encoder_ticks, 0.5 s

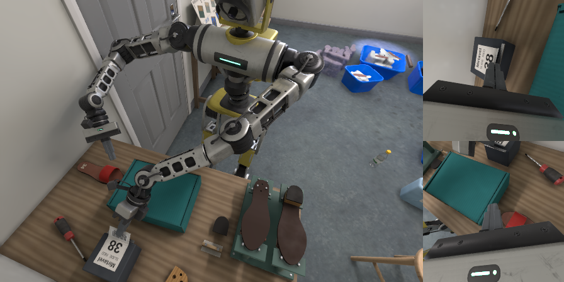R joints 31 69 -42 99 101 -47 -44, 483 -288 154, 43 56 -71, 80 -60 0, 0. L joints 73 -15 -106 31 45 -39 -10, 661 -93 105, 72 -14 -68, -70 -12 -71, 0. Torso joints 461. Base. Camera 671 232 780, -55 -29 -79, -48 88 1
2396,2838,1569,3173,3192,1517,1547,0,2875,1875,847,2404,2563,1600,1939,0,461,0,0,2048

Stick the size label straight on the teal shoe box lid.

2397,2839,1569,3174,3192,1516,1548,0,2993,1965,848,2644,2581,1479,2016,0,460,0,0,2048
